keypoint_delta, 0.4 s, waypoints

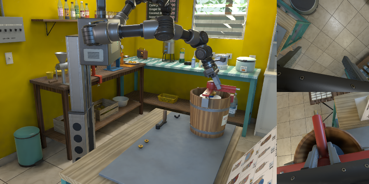R 456 346 1227, 44 87 -23, -47 1 -88, 25. L 223 114 1930, 0 100 0, 12 0 99, 110. Base. Camera 640, 0 30 95, 100 -1 0

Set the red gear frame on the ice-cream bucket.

R498508501490501477512500519 L498500501501499499501499499 B500500500
